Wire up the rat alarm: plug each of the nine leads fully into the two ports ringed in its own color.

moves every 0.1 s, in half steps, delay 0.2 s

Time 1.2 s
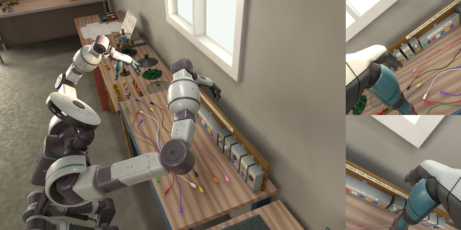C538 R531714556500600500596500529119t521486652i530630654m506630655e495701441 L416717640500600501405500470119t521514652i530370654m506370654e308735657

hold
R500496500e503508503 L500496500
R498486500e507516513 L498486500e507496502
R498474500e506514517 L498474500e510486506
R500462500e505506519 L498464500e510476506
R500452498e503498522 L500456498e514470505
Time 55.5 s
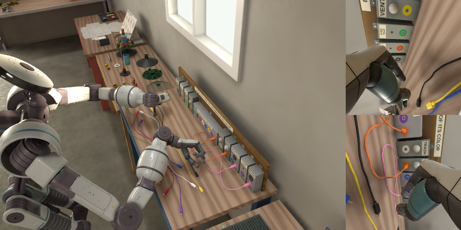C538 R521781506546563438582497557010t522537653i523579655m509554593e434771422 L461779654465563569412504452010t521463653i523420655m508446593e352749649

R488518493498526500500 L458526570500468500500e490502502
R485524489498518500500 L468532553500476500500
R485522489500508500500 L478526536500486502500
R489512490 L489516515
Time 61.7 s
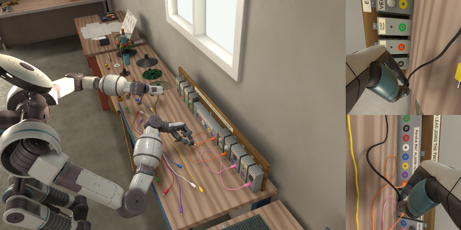C538 R510779548566563459554498584000t521543653i524571656m509556579e438771441 L460779682503562578400503501000t521456653i525428656m508444579e320735663

R490500579500468500500 L517502520500538498500
R490500579500468502500 L519502520498538499500
R490500579502468501500 L519502520498538499500
R490500579502468501500e514480525 L519502520498540500500
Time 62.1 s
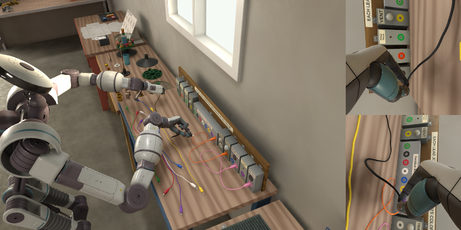C538 R508779566574562476533498594000t521543653i524570655m509556579e440769446 L465779685525562574405503530000t521456653i525428656m508444579e314729666

R492500568500472500500e516478523 L517502519500536500500
R495498555502478500500e513482518 L513500518500526498500
R494502545502480501500 L511502512498522499500
R496500542500482502500 L511500512500520500500t504485496i501515495
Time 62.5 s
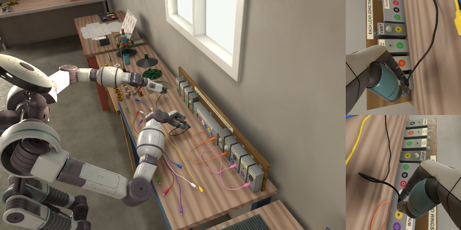C538 R506778583578563493511498599000t521543653i524570655m509556579e443765452 L470779688544562564416503555000t521456653i525428656m508444579e314722667

R495500540500484500500 L512500514500518500500
R495502538502484500500t503510497i502491497 L511504512500518500500t504489497i501511497
R495500538502484501500t503508498i501493498 L511504510500518500500t503493498i501508498e509518496
R497500538500484502500t503506498i501495498 L510504508500518500500t502492498e508540492
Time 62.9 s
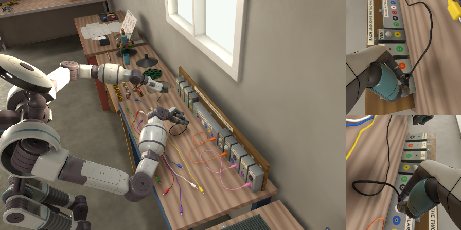C538 R505779593578563503498498600000t521543653i524570655m509556579e445762457 L473780690554562557426503567000t522456653i524428656m508444579e316716668

R502504551500478500500t502506498 L513506511500524502500i501509497e518554487
R510512566500472500500i501494498m500500501 L518510516500532502500t501490497i501511497
R527522561500472500500t501508498i501492498 L523514517500538500500t501488496i502512496
R544532545500474500500t501509498i501491498 L525514517500538500500t501487496i502513496
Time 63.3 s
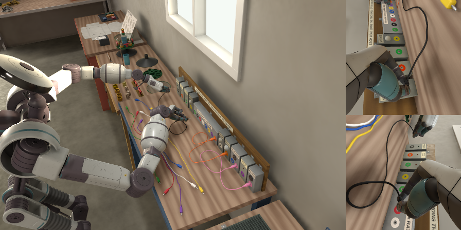C538 R504779603576563514484497599001t523542653i524571655m509556579e447758461 L476780692562562548437503578000t523456653i524428656m508444579e319723667

R547530525500480502500t501510497i501489497m500500499 L528516514500530500500t502486495i503515495
R540520513502490501500t502512497i502488496 L534516514500520500500t502484495i503516495
R522510505502496500500t502513496i502486495 L525512508t502486495i502515495
R506506501i502487496 L509504504502502501500t501488497i501514496
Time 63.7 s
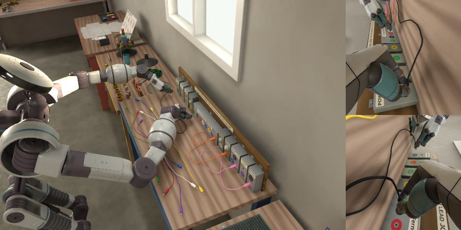C538 R512785614573563527467498594000t522543653i524571656m509556579e451750468 L481783695573562529460504592000t523456653i524428656m508444579e331733662

Rt502508498i501492498 Lt501490497i501512496
Rt502506498i501494498 Lt501493498i501508497
Rm500500501 L500500498
Li501508498
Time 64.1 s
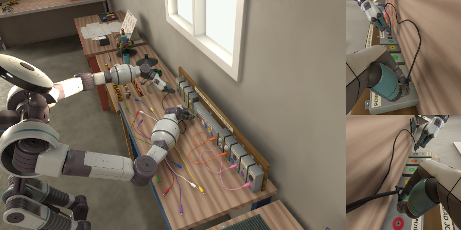C538 R515786615572563529465497594000t522543653i524571656m509556578e451749469 L485785696574562526465503594000t522456653i524428656m508444579e338735660

hold
R500502502
hold
hold
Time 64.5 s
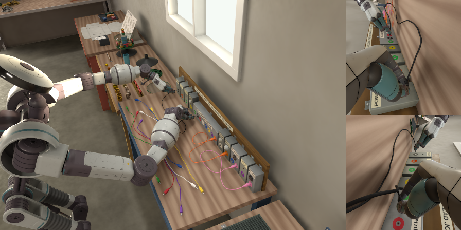C538 R515787615572563529465497594001t522542652i524571655m509556579e451749469 L485785696574562526464503593000t523456653i524427656m508444579e338735660

hold
R504500499500498500500 L504500501498506500500
R508500500 L506498501498510500500
R511500501 L508498500
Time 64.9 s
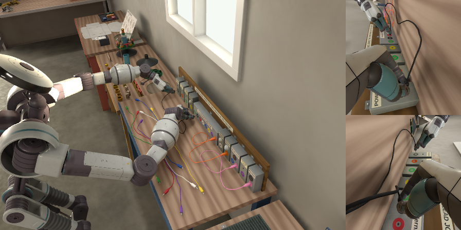C538 R515787615572563529465497594001t522542652i524571655m509556579e451749469 L484785696574562526464503593000t523456653i524427656m508444579e338734660

R507502502 L507500502500502500500
R505500503 L507500502
R507498502 L507500502
R509500504 L509502502
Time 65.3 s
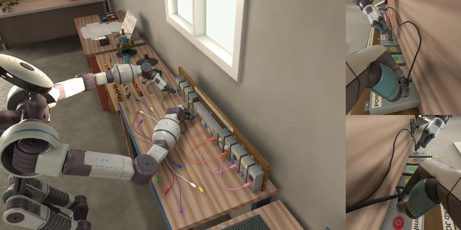C538 R516787615572563529464497593001t522542652i524571655m509556579e452748470 L486784696575562522469504595000t523456653i524427656m508444579e342735659

R509502504 L509502504
R507502502
Rt500507498
Rt500509498i501492498
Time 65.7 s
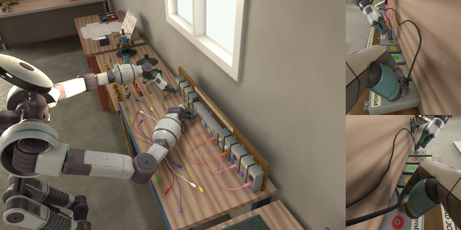C538 R518787616572563529464497593000t523542652i524571655m509556579e452747471 L488785696575562522469504595000t523456653i524427656m508444579e345735658

Rt500510497i501490497
Rt501511497i502489496m500500499
Rt502512497i502487496 Lt500492498m500500501
Rt502514496i502486495 L502502501
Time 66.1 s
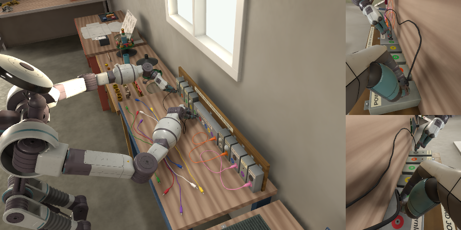C538 R518787616572563529464497593000t522543652i524571656m509556579e452747471 L488785697575562522469504595000t523456653i524427656m508444579e345735658

hold
L502502501i501510497
Rt502512496i502488496 Lt500490497i502511496m500500499
Rt502513496i502486496 Lt500489497i502513496
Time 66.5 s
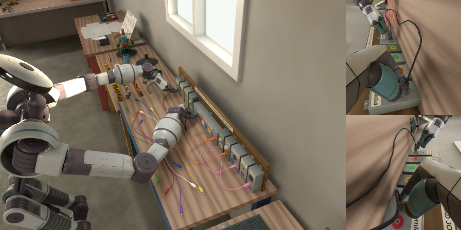C538 R518787616572563529464497593000t522543653i524571655m509556578e452747471 L488785697575562522469504595000t522456653i524427656m508444580e345735658

Lt501487496i502514496
Lt501489497i502512497
Lt501487496i502514496
R504502501 L504502501t501485495i502516495
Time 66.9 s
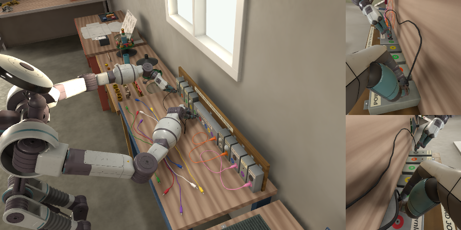C538 R518787616572563529464497593000t522543652i524571656m509556578e452747471 L488785697575562522469504595000t522456653i524428656m509444579e345735658

R509502502 L507502502i503516494
R509502504 L509502504
hold
hold
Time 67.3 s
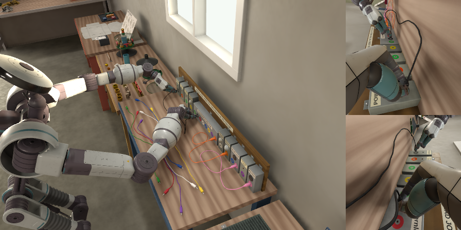C538 R518787616572563530464497593000t522543652i524571656m509555578e452747471 L488785697575562522469504595000t522455653i524428656m509444579e346735658

hold
R504504499t502517494i503483493m500500501 L501502498t502482493i502519493e499494502
R503504497t503527490i505473488 Lt504472489i505529488m500500501e497494503
R510504500t504531487i506469485 L506504501t504471488i505530487
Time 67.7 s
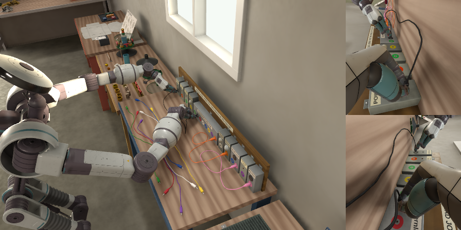C538 R519787617572563530464497593000t522543652i524571656m509555578e452746472 L489785697575562522469504595000t522455653i525428656m509444579e347735657

R515506502t504531487 L513504503t503478492i504523491m500500499
R519506503i505469486m500500499 L517504504t502483495i503518494
R523508503 L520508505t502480493i503522492
R525510502 L522508505t503477492i505525491
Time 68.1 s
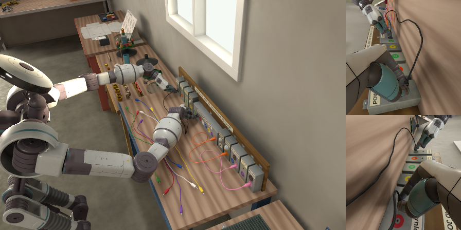C538 R519787617572563530464497593000t522544652i525570655m509556579e452746472 L489785697575562522469504595000t522454653i525428656m509444579e348734657

R525512502 L522510505t503474490i505528489
R527512502t503529488i506467484 L520512505t503471488i504531487
R529512501 Lt503468486i502534484
Lt503470487i504535483
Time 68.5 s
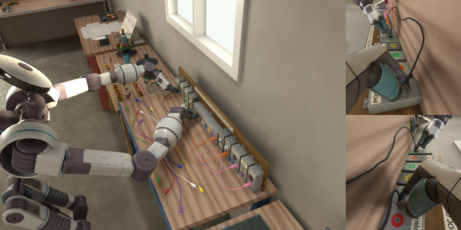C538 R521787617572563530464497593000t522545652i525571655m509556578e452745473 L491784698575562522469504595000t523454653i529428656m509444578e351734656

L520512505
hold
hold
hold
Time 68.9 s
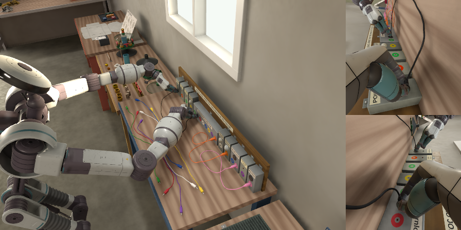C538 R521787617572563530464497593000t522545652i524571655m509555578e452745474 L491785698575562522469504595000t521454652i525428656m509444578e352734656

R521510501 L514510505
R515508501 L509506502
R508504500 L504504501
R502502500t502522492i504474489 L502502501t503476491i504527489
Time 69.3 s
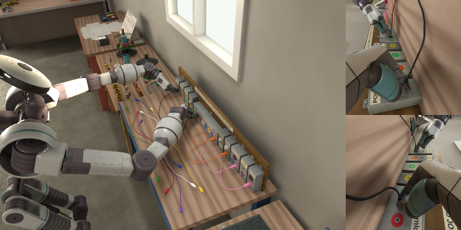C538 R520787617572563530464497593000t522545652i524571655m509555578e452745473 L491785698575562522469503595000t521454652i525428656m509444578e351734656

R501502498500500500500t501508498i502491497 L500500500t501492497i501509497
R501502498t500499500i499500500 Lt500501500i499500500
R497504497i494501499 L500502498i498499500
R498498499t500498500 L498496499i499499500
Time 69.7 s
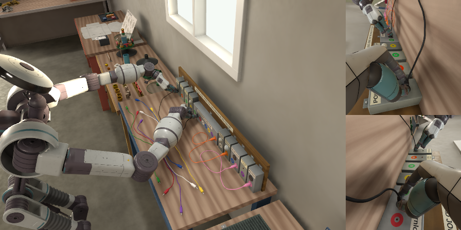C538 R521787617572563530464497593000t522546652i532571656m509555578e452746472 L491785698575562522469504595000t522455653i527428656m509444578e349734657

R493490498t501499500i499499499 L493490498t501500500
R484480494t501498500i499500500 L484482496i500500499
R466468486t501494500i498505499m500499502 L464474488t501504500i500496499m500500501
R452462473500502500500t500493501i497507499m500499507 L447470478500498498500t500507500i499493498m500500502e418484528
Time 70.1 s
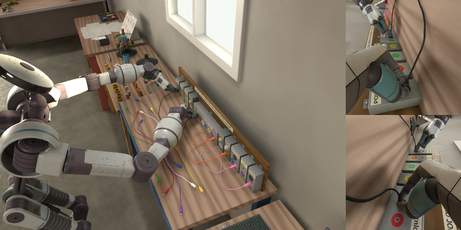C538 R520787616572563530464497593002t521543652i526574656m509555578e452746472 L490784697575562522469503595002t521457653i524426656m509444578e348734657

R456466447500512500500t500495501i498505499m500499510 L443478471500488498500i499494499m500501508e400478531
R468476421500520500500t500499501m499500510 L452486462500476500500t500503500i499497500
R489490406500528500500 L464496462500470500500
R505498402500532500500e484536434 L475494465500468498500m500500503
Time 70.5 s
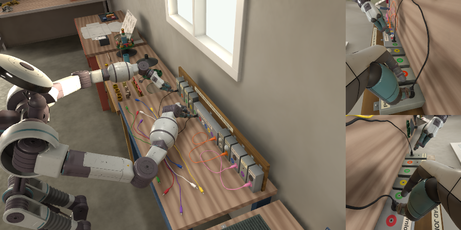C538 R511779610573563527467497594010t522537653i523580655m509554585e452749463 L480779694574562526465503593009t521462653i524420654m509445581e331731663

R510504407500532500500m500500503 L480498470498470499500i500501500m500500503
R508502414498530500500 L483498473498470499500e468448514
R507502426498526500500 L484500477500474500500m500500503
R506502439500522500500 L487498479500480500500m500500503
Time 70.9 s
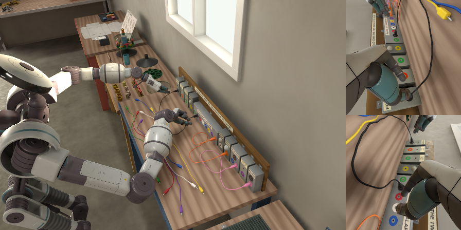C538 R510778589577563511488497599010t522537653i523580655m508554591e448757448 L474778686566562543443503582010t521463653i524420655m509445587e316724667

R506504447500520500500 L488504478498484500500
R506502449498518500500 L491502480498484500500m500500503
R507502445498520500500 L490502478498482500500
R507502436500524498500 L488502476498478500500
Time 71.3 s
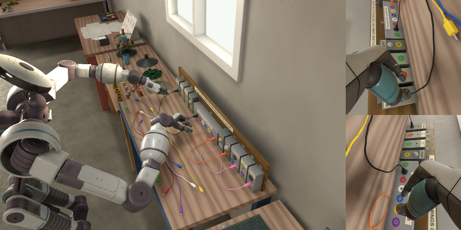C538 R511778574577563498505496600009t522537653i523580655m508554593e445761440 L470778682557562553430503571010t521463653i524420655m509445591e312715669

R505502429500524498500 L486502477500474500500
R507500418498528500500e489508462 L486500475502470500500
R508502407498532500500e488506460 L485500473500466500500
R511502403500534500500e486508460 L485500471500464500500
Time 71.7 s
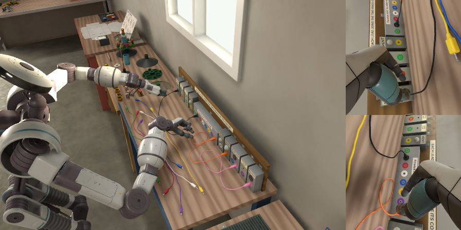C538 R513778560576563486521497598009t522537653i523580655m508554593e442764434 L467779678548563561419504559010t521463653i524420655m509446593e310721668

R513502400500536500500e484508461 L483500471502464500500
R511502401498536500500e485506465 L484502469502464500500
R511502401498534500500e485504465 L485500471500464500500
R511504401498534500500e485502465 L482504469500464502500
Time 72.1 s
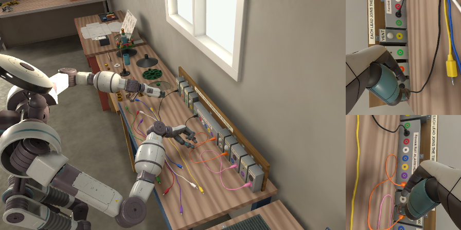C538 R514779538570563468544497590009t522537653i523580655m508554593e439766424 L462779672531563571407504536010t521463653i524420655m509446593e311728666

R513502400498536500500e488500466 L483504471500462502500
R513502400498536500500e488500468 L484506469500462502500
R513504400498534500500e488500468 L485508471500464502500
R513504400498534500500e488498466 L483510471503464503500
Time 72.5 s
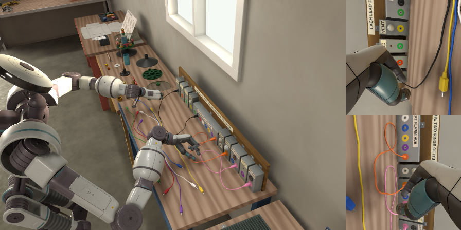C538 R516779515560563451566497575009t522537653i523580655m508554593e436766416 L458779666511564576401505510010t521463653i524420655m509446593e317735663

R513508400498534500500e488496468 L483512473501464504500
R514518406498534500500e487500470 L485516473500464502500
R512534415498530500500e484504475 L486520475500464502500
R507540435498522500500e482506478 L483526473501472504500
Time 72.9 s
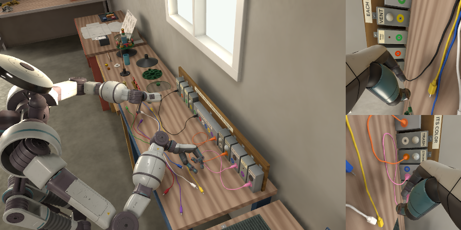C538 R518779492545563437582497557009t522537653i523580655m508554593e432766408 L453780661490564576402504483010t521463653i524420655m509446593e326743659

R506532457500512498500 L481526474501482504500
R501522479500506500500 L487520482500490502500
L494508493500496502500
hold
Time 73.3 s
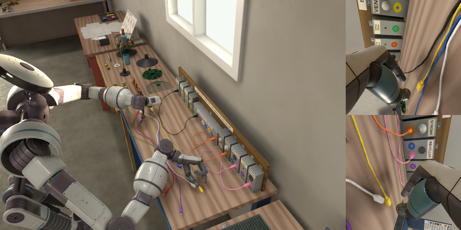C538 R519787477534563430591497542009t522537653i523580655m508554593e429767402 L448785655474564573407504463010t521463653i524420655m509446593e334750655

hold
hold
hold
R500498500
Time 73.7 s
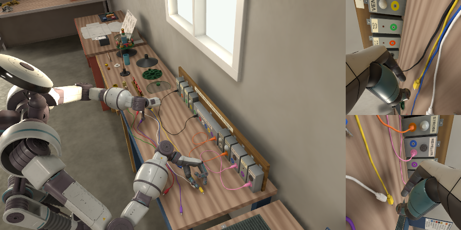C538 R519788477533563430591498541009t522537653i523580655m508554593e428767402 L448786654472563572408503462010t521463653i524420655m509446593e334750654

hold
hold
hold
R500504500 L504512499500504500500
R498510500 L504522501500506500500
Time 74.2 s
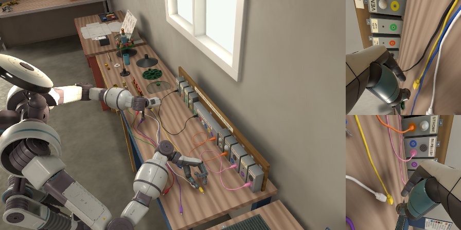C538 R519787477533563430591498541009t522537653i523580655m508554593e428767402 L448786654472563572408503462010t521463653i524420655m509446593e334750654

R498514500 L502528501
R500514500 L500524500500502500500
R500516500 L500520498
R500516500 L500512500
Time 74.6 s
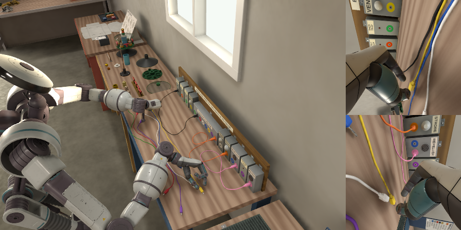C538 R519789477533563430591498541009t522537653i523580655m508554593e428768402 L448791654474563573407503464010t521463653i524420655m509446593e334751654

R500516500 L505506503
R500514502 L511502503
R500512502 L513502503
R500510500 L514502505
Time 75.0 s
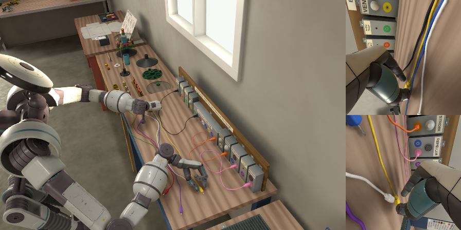C538 R519793477533563430591498541009t522537653i523580655m508554593e427769402 L449793654474563573407503465010t521463653i524420655m509446593e333753653

R500510500 L512500505
R500508500 L509500504
L507506502
R500504500 L502510501
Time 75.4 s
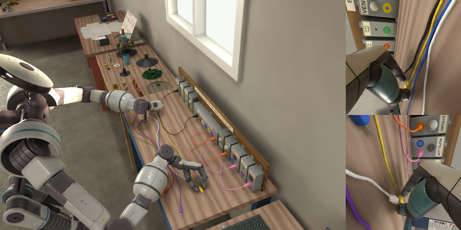C538 R519795477533563430591498541009t522537653i523580655m508554593e426770403 L452793655474563573406503465010t521463653i524420655m509446593e335753652

Rt500499500
hold
Lt500501501
hold
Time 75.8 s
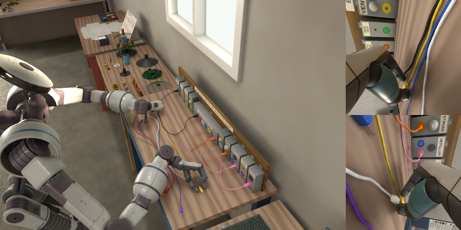C538 R519796477533563430591498541009t521537653i523580655m508554593e426770403 L452794655475563573406503465009t521463653i523420655m509446593e336754652

Rt500501500 L498504500500502500500t500500501i500502500
Rt500504500i500496500 L496506501500508500500t501496500i501505500
R500504500 L494506499500514500500t501494500i501506500
Rt501504500 Lt501493500i501507500
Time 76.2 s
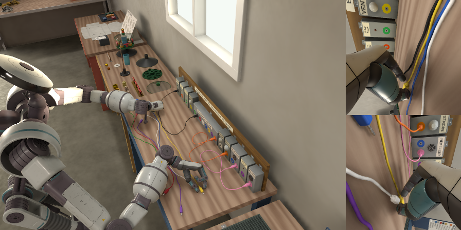C538 R519796477534563430591498541009t521537653i523580655m508554593e426770403 L452794655476563574406504466010t520463654i523420655m509446593e336754652

Rt501504500i501494500 Lt501494500i501508500
Rt500504500 Lt500494499i501509499
Rt500504500i501494500 Lt500494500i501511499
Rt500504500i501492499 L498508499499502502500t500499499i501509498
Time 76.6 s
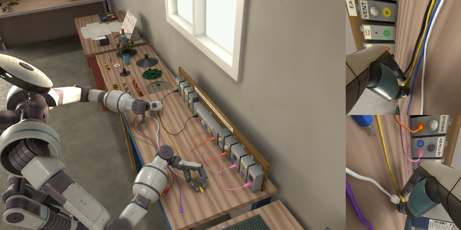C538 R519795477534563430591497541003t521542653i523578656m508554593e426770403 L452794655480563575404504471001t521456654i523424657m509446593e333752654

R501504498t500504500i501492499 L498506499t501495498i502512496m500500499
R501498498t500501499i501494498 L498500500t502489496i503517494m500501496
R500488498t501507498i502490497m500500498 L498490500t502485495i503519493
R500474498t501512495i502486495m500499496 L498476500t502484495i503517494m500500496
